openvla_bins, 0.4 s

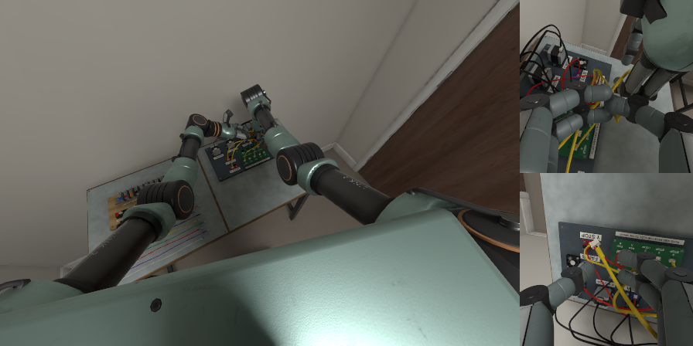R 32 -170 815, 24 40 89, -79 62 -7, 23, tips 0 -21 146, 12 20 147, -12 20 147. L -52 -180 782, 76 -6 65, 56 57 -60, 0, tips 0 7 130, 12 -3 131, -12 -1 130. Base. Camera 812, 0 -51 -86

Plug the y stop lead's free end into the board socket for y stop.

129 128 124 128 128 128 48 128 128 128 128 128 128 128 128 128 128 128 128 128 128 128 0 128 128 128 128 128 128 128 128 128 128 128 128
